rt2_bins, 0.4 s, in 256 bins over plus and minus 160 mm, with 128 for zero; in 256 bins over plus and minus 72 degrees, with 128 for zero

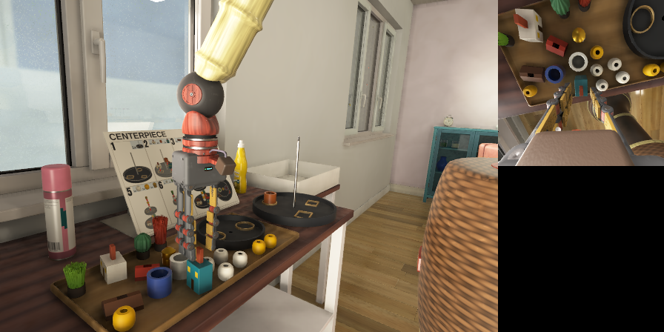R 565 198 101, 0 0 -100, -25 -97 0, 40. Base. Camera 198 611 361, 53 -83 -19, -84 -54 4

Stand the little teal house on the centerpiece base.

0 128 127 100 128 128 128 178 128 128 128
